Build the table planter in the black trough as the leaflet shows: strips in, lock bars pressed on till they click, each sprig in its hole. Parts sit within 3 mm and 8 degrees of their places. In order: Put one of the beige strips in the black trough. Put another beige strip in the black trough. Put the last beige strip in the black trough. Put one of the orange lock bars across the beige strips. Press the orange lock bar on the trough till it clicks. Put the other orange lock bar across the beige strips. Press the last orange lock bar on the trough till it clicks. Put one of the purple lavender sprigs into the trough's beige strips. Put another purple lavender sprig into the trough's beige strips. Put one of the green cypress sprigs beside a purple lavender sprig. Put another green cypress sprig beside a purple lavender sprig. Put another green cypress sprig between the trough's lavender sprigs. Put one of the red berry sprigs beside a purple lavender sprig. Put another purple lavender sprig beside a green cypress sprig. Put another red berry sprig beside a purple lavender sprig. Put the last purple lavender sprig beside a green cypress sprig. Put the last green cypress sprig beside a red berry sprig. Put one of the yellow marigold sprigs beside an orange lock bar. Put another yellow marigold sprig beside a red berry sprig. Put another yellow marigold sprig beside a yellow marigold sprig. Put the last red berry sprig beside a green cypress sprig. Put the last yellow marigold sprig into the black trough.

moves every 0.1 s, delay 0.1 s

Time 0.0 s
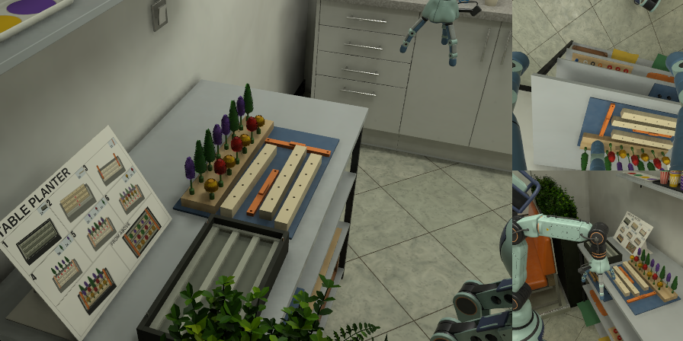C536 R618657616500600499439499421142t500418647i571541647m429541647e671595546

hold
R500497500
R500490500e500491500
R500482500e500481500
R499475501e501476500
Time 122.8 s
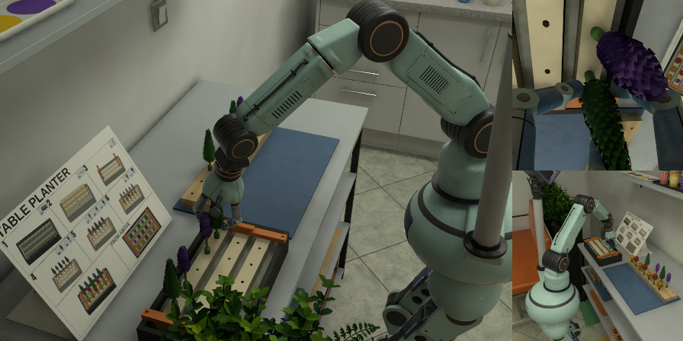C536 R472712500480597511426478563032t500474646i520512647m480512647e553602514

Rt500498500i504502500m496502500
Rm497502500
hold
Rm499501500
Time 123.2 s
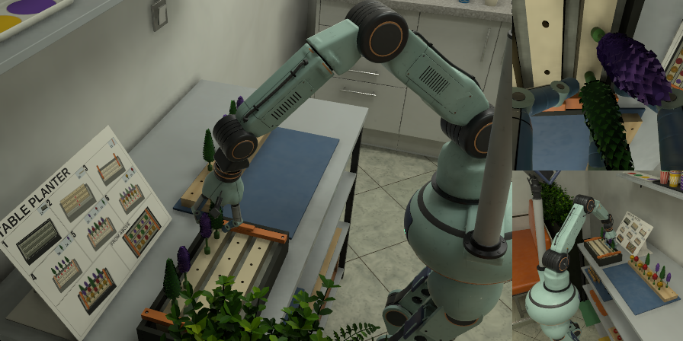C536 R472713500480597511426478563041t500470646i524514647m475514647e553602514

Ri501500500
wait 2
R500481500
R500462500t500498501i502501500m499501500
R501452500500497500500
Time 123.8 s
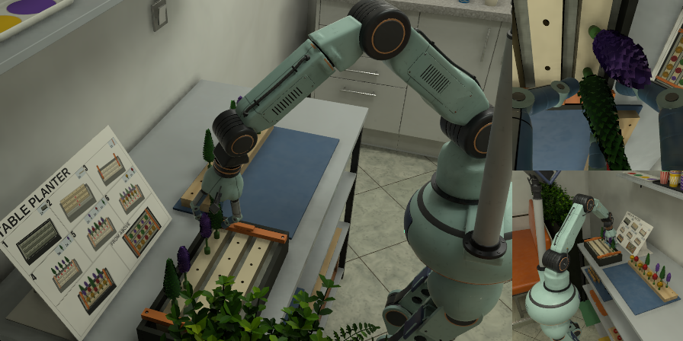C536 R471707500480597511426477563044t500470646i526515647m474515647e554601514

R501452503500492500500
R501458516500488500500t500499500
R502468532501486500500
R503483545501486500500
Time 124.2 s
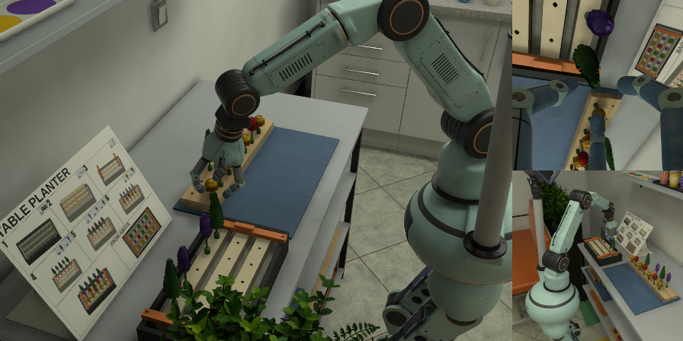C536 R472688504478597509418477552047t500468647i528516647m473516647e563593518

R504495552501487500500
R503500554501487501500
R503500554501487501500
R504500554501487501500
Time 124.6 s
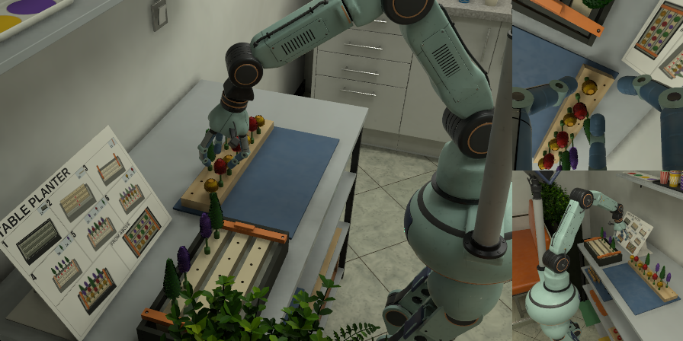C536 R473685527476597505409475534047t500468647i528516647m473516647e568588528

R504500554501487501500
R503500554501487501500
R503500554501487501500
R503500554501488501500
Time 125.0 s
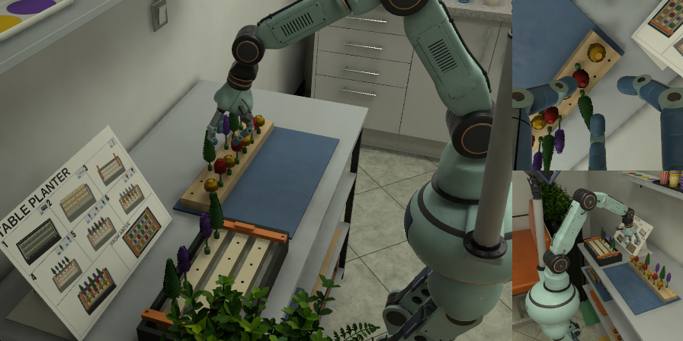C536 R475685551473596500405474516048t500468647i528516647m473516647e570587537

R504500554501488501500
R504500554501487501500
R503500554502487501500
R503500555502487501500
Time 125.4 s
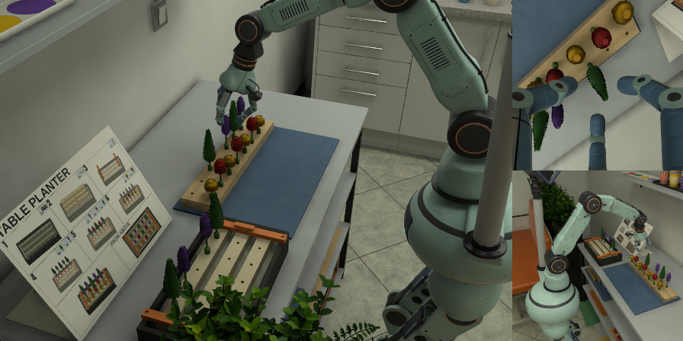C536 R476685574472596496404472497048t500468647i528516647m473516647e569589547

R503500555501487501500
R503500554501487501500
R504500554501487501500
R503502554501487501500
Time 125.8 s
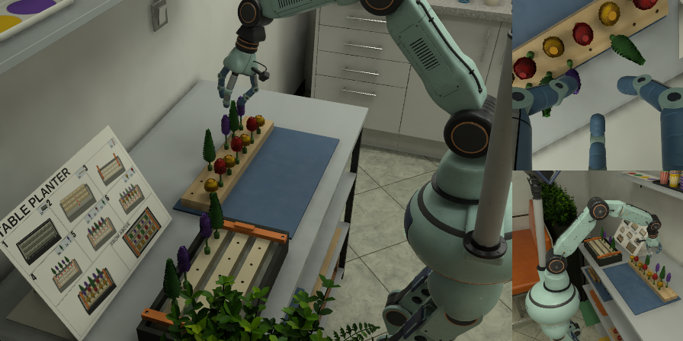C536 R478685598472596491407470478048t500468647i528516647m473516647e567595559

R503507551501487502500
R502522541501486503500
R501538530502485503500
R500548515502486503500
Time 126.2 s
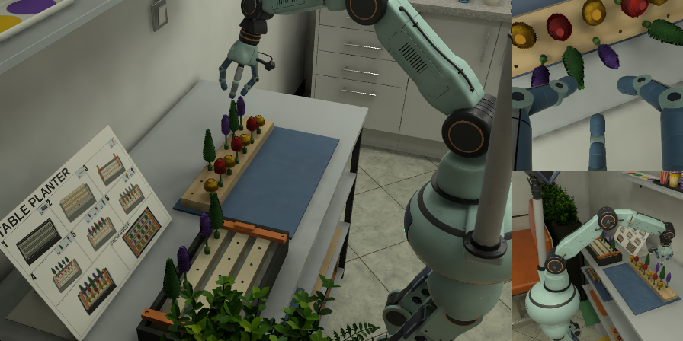C536 R479692618471595486415468459048t500468647i528516647m473516647e563606572

R500548504501488503500
R501531500501493502500
R501511500
R500500500
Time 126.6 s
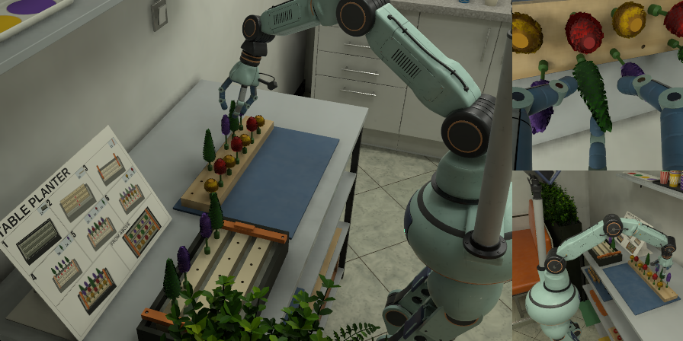C536 R479708620470594483423466446048t500468647i528516647m473516647e559615578

hold
R499502500
R499513501
R498524501
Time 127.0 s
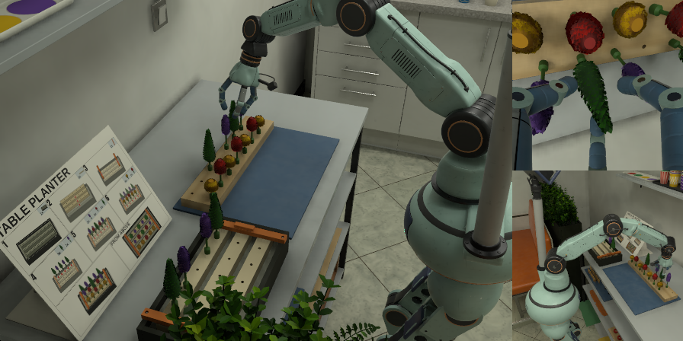C536 R479708620470594483423466446048t500468647i528516647m473516647e559615578

R498526501
R499521501500499500500
R500512500
R500504500
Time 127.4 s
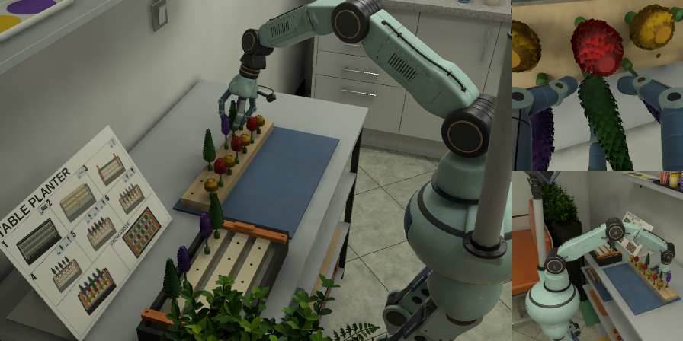C536 R478719621471594483423466446048t500468647i528516647m473516647e557620580

hold
Rt500506500i495498500m505497500
hold
Ri496498500
Rt500506500i496497500m505497500
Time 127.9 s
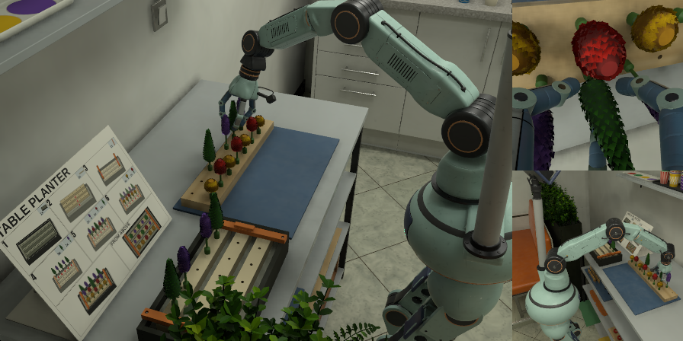C536 R478719621470594483423466446040t500472647i525515647m476514647e557621580

Rt500505500i496497500m505497500
Rt500506500i496497500m505497500
Rt500502499i498499499m502499499
Rt500505498i494497497m506496497
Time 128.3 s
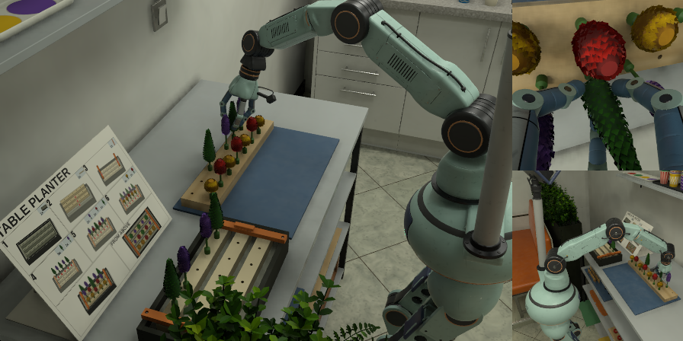C536 R478719621470594483423466446033t500476647i522513647m479512647e557621580

Rt500508496i490494495m511494494
Rt500509496i488493495m512493494
Ri489494495m511494495
hold
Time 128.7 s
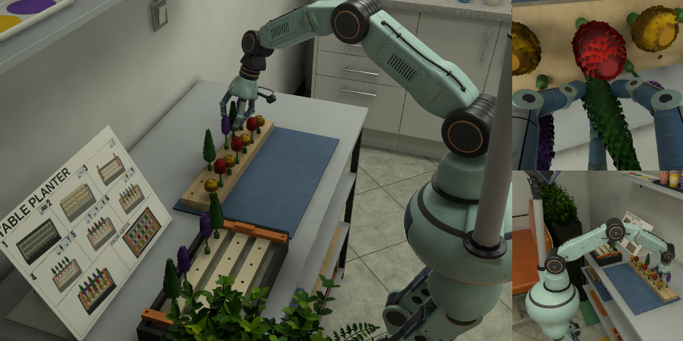C536 R478719621470594483423466446030t500477647i521512646m480511646e557621580

hold
R500486500
R501472498
R506464489
R511462479
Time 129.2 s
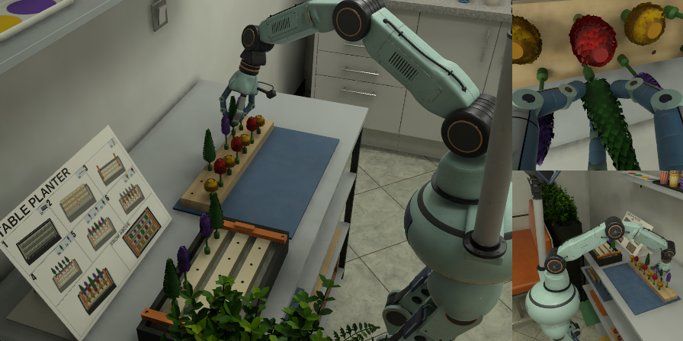C536 R479713621470594483423466446030t500478646i521512646m480511646e558618579

R515460471
R518461466
R519461464
R518461463
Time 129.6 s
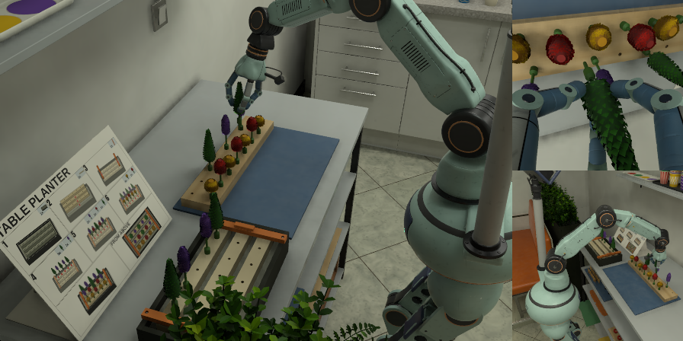C536 R483698611470594484423466446030t500478646i521512646m480511646e566601570

R516465460
R513469457
R509475452
R505482448
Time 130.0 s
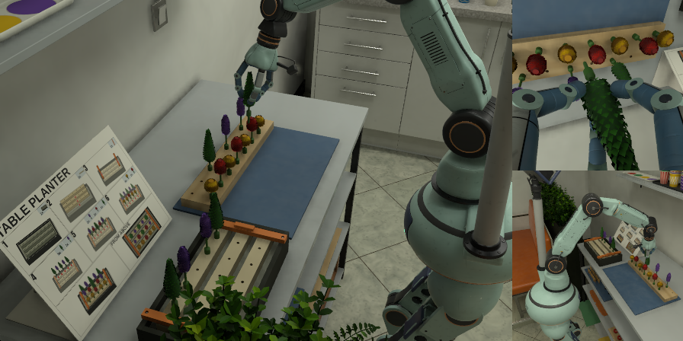C536 R491682594470594484423466446030t500478646i521512646m480511646e577587556

R499490446500500499500
R496496445
R494499445
R494500445
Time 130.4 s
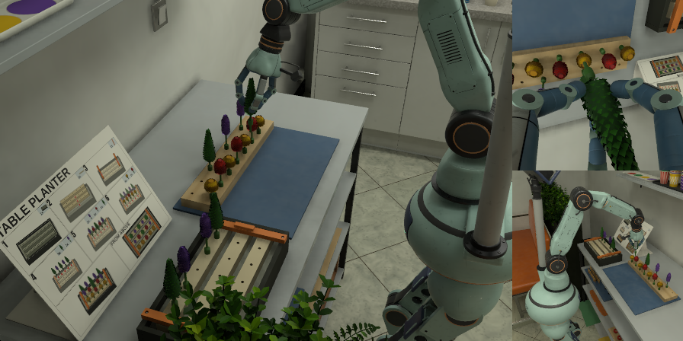C536 R492675569471594484423467446030t500478646i521512646m480511646e583581545

R493500445
R494500444
R494500445
R493500445
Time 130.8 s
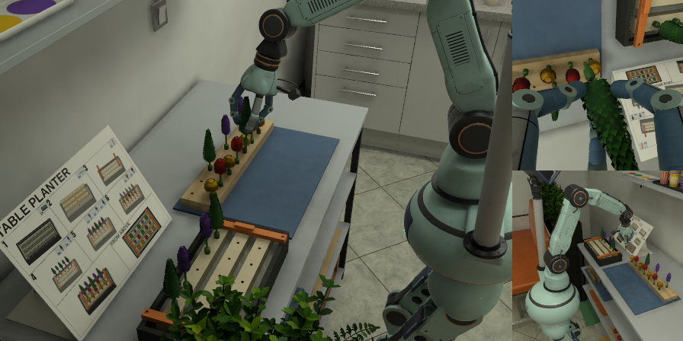C536 R489675544471594485423467446030t500478646i521512646m480511646e585579538

R493500445
R494499445
R494499445
R494500445499500499500
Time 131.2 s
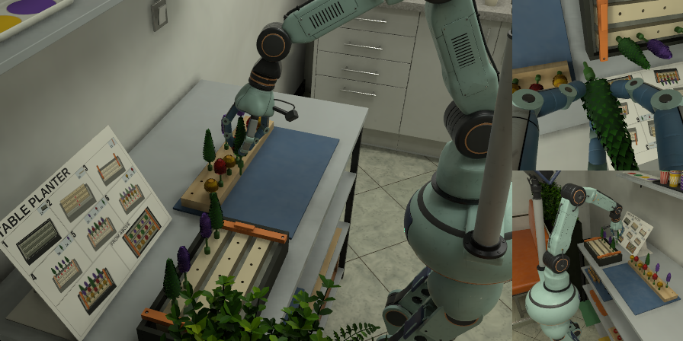C536 R486676523471594485423467446030t500478646i521512646m480511646e584579531

R493501445
R492501445
R489505446
R484510450
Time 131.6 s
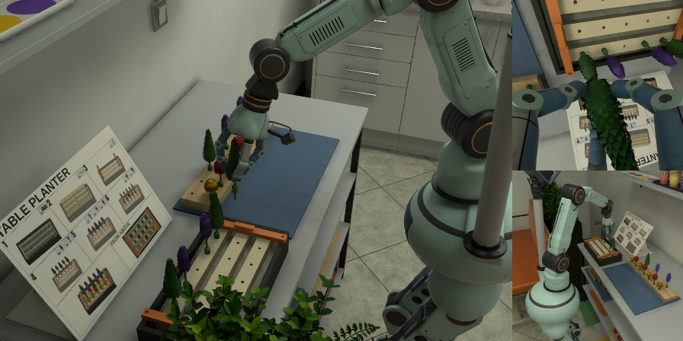C536 R483676496472595484422468446030t500478646i521512646m480511646e579581524

R476520460
R469530471
R464537480
R464539487
